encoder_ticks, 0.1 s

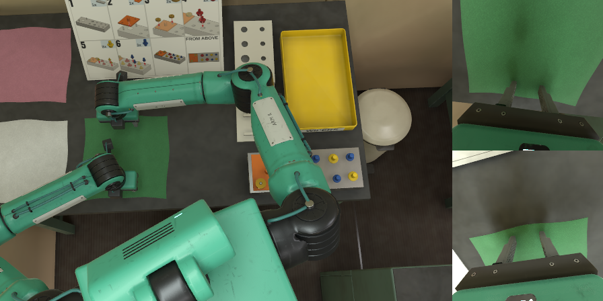R joints 64 9 -90 78 -115 80 -89, 569 45 863, 1 0 -100, -35 -94 0, 50. L joints 50 37 -88 120 52 -87 62, 385 113 863, -1 0 -100, -37 -93 0, 48. Torso joints 759. Base. Camera 42 -64 2221, 24 -10 -97, -37 -93 0
2772,2151,1023,2931,735,2962,1041,50,2620,2472,1045,3411,2635,1064,2750,48,759,0,0,2048

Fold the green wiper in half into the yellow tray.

2770,2150,1022,2928,735,2960,1040,40,2617,2473,1043,3410,2628,1069,2750,38,759,0,0,2048
